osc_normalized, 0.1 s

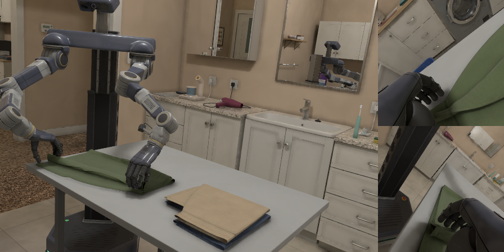R 470 -127 837, -16 15 -98, -72 65 22, 58, tips 15 10 124, 21 83 126, 4 83 126, -13 83 122, -27 85 110. L 676 255 835, 0 0 -100, -74 67 0, 59, tips 15 -9 124, 21 -84 126, 4 -83 125, -12 -83 122, -28 -85 109. Base. Camera 1862 305 1326, -97 9 -22, 7 99 9

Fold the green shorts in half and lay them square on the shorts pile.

[0.015, -0.011, 0.005, -0.021, -0.022, 0.000, -0.20, 0.000, 0.000, 0.000, 0.000, 0.000, 0.000, 0.000, 0.000, 0.000, 0.000, 0.000, 0.000, 0.000, 0.000, 0.000, 0.010, -0.012, 0.002, 0.000, 0.000, 0.000, -0.19, 0.000, 0.000, 0.000, 0.000, 0.000, 0.000, 0.000, 0.000, 0.000, 0.000, 0.000, 0.000, 0.000, 0.000, 0.000, 0.000, 0.000, 0.000]
